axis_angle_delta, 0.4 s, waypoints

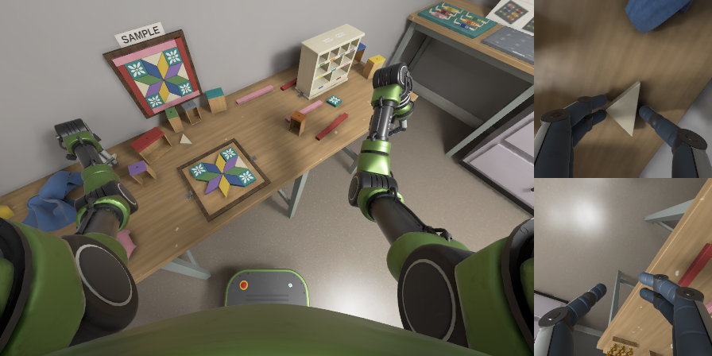R 658 -449 151, 12 -9 -99, 40 92 -3, 44, tips 0 -31 145, 12 30 147, -12 30 147. L 607 688 18, 0 0 -100, 58 81 0, 44, tips 0 31 146, 12 -30 146, -12 -30 147. Base. Head 0 60. Camera 102 1 747, 50 0 -87, 0 -100 0

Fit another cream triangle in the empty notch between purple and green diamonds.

right position: 0.1 0.2 0.4; rotation: -0.01 0.23 0.97 3.6; gripper: 5.3; thumb: 0.0 -0.8 0.0; index: 0.0 0.9 0.0; middle: 0.0 0.8 0.0
left position: 0.0 0.0 -0.1; gripper: 3.6; thumb: 0.0 -0.5 0.0; index: 0.0 0.5 0.0; middle: 0.0 0.5 0.0
base: 0.0 0.0 0.0
head: 0.2 0.0
